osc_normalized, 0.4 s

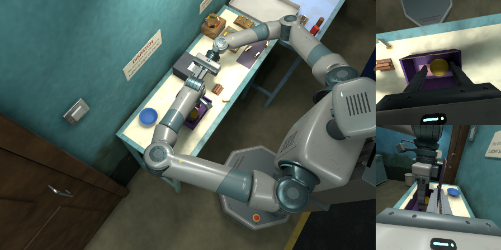R 603 -33 986, 3 98 -20, 100 -3 0, 7. L 548 31 896, -1 0 -100, 4 100 0, 74. Base. Camera 312 482 2083, 17 -30 -94, -84 -54 2

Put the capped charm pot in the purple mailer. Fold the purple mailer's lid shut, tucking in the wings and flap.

[0.000, 0.000, 0.000, 0.000, 0.000, 0.000, 0.89, 0.000, 0.000, 0.130, -0.007, -0.002, 0.000, -0.15, 0.000, 0.000, 0.000]
